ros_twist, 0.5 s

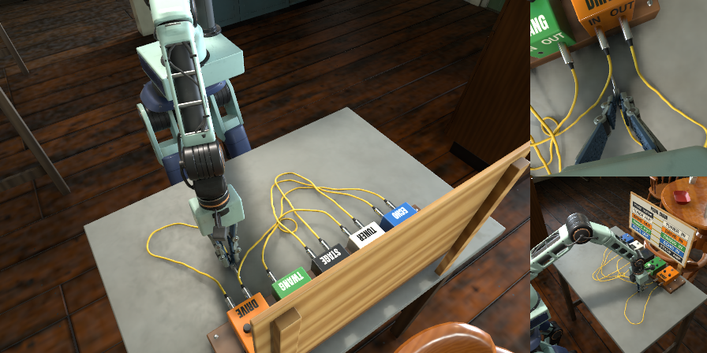R 604 -194 27, 17 -2 -99, -11 -99 0, 12. Base. Camera 1004 -338 769, -56 35 -75, 55 83 -2

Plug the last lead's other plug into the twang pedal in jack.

twist: {linear: {x: 0.000, y: 0.070, z: 0.098}, angular: {x: -0.01, y: 0.00, z: 0.08}}
gripper: {position: 0.000}
cmd_vel: {linear: {x: 0.000, y: 0.000}, angular: {z: 0.000}}
